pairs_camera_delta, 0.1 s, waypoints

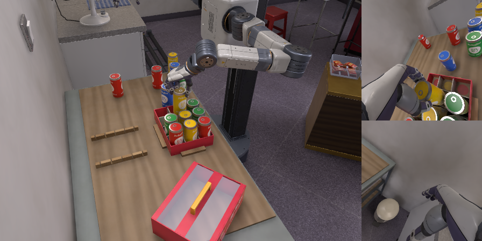R -286 -624 1495, 0 75 66, -94 23 -26, 96, tips 15 -12 123, 21 106 124, 4 106 125, -13 107 122, -28 104 102. L -5 -110 1088, 0 75 66, 91 28 -32, 45, tips 15 -16 125, 24 -76 125, 6 -76 125, -10 -42 56, -22 -41 51. Camera 1649, 0 -75 -66

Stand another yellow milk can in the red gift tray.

R: position x=+0 y=+0 z=+0 | L: position x=+1 y=+29 z=+26 rotation rx=-0.1 ry=-0.1 rz=+0.0 grip=-14 thumb thumb_x=+1 thumb_y=-19 thumb_z=-3 index index_x=-1 index_y=+10 index_z=-1 middle middle_x=+0 middle_y=+9 middle_z=-2 ring ring_x=+1 ring_y=+1 ring_z=+0 little little_x=+1 little_y=+1 little_z=+0
